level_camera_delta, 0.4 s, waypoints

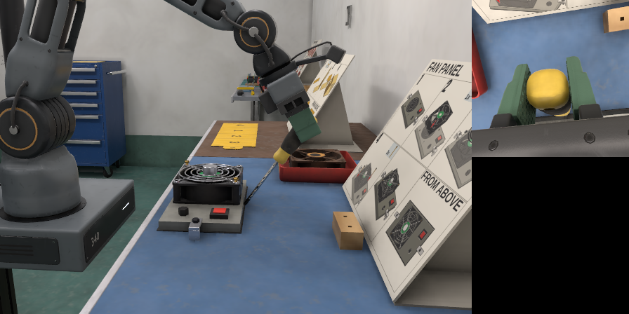R 126 142 750, 49 87 -3, -6 0 -100, 32. Base. Camera 288, 0 25 97, 100 -1 0

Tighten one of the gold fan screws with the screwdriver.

R486492502501500508498 B500500500
